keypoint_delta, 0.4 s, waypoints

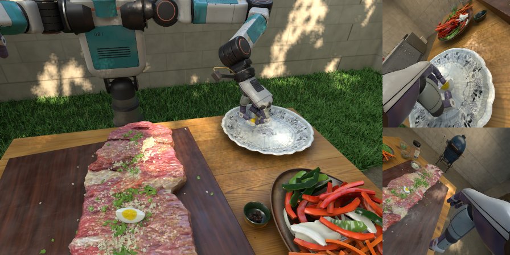R -327 138 387, 0 100 0, 20 0 -98, 93, tips 15 -10 122, 21 103 119, 4 105 123, -13 105 119, -28 101 98. L 187 423 634, 0 100 0, -68 0 73, 3, tips 18 -30 104, 18 -64 104, 7 -32 74, -8 -29 67, -17 -31 59. Camera 1250, 0 57 82, 100 0 0

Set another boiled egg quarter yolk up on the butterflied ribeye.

R500500500 L471431478503499495498499503t500496499i500503499m500500498r500500497l501500500
